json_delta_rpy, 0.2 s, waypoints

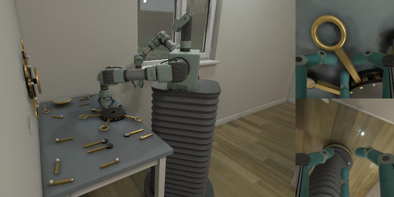R 444 -384 922, 0 0 -100, -83 -56 0, 48, tips 0 -32 146, 28 16 146, -27 16 146. L 576 15 852, 2 -1 -100, -69 -72 0, 32, tips 0 24 132, 20 -12 132, -20 -12 132. Base. Camera -54 1166 1404, 24 -91 -35, -97 -26 1

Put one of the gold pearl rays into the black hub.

{"right": {"position": {"x": 0.0, "y": -0.1, "z": 0.0}, "grip": 0.33, "thumb": {"thumb_x": 0.0, "thumb_y": 0.0, "thumb_z": -0.1}, "index": {"index_x": -0.3, "index_y": -0.1, "index_z": -0.8}, "middle": {"middle_x": 0.1, "middle_y": -0.5, "middle_z": 0.3}}, "left": {"position": {"x": 1.4, "y": -1.0, "z": 11.5}, "thumb": {"thumb_x": 0.0, "thumb_y": -0.1, "thumb_z": 0.0}, "index": {"index_x": -0.5, "index_y": -0.1, "index_z": -0.5}, "middle": {"middle_x": -0.3, "middle_y": -0.3, "middle_z": 0.1}}}
